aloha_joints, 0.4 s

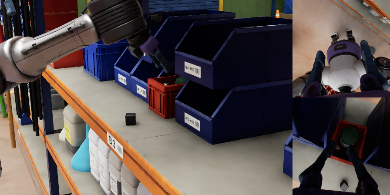R joints 8 113 -3 120 -108 62 81, 471 -506 147, 60 -33 -73, -61 -78 -15, 34. L joints 142 4 -91 83 -38 98 -97, 305 -48 315, 0 0 -100, 0 -100 0, 100. Torso joints 290. Camera -739 -949 405, 89 37 -27, 38 -93 -2
[2.487, 0.069, -1.587, 1.449, -0.663, 1.711, -1.700, 1.00, 0.139, 1.965, -0.054, 2.103, -1.883, 1.084, 1.406, 0.34, 0.290]

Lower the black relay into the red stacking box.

[2.487, 0.070, -1.587, 1.450, -0.663, 1.711, -1.700, 1.00, 0.149, 1.975, -0.044, 2.100, -1.804, 1.119, 1.400, 0.46, 0.290]
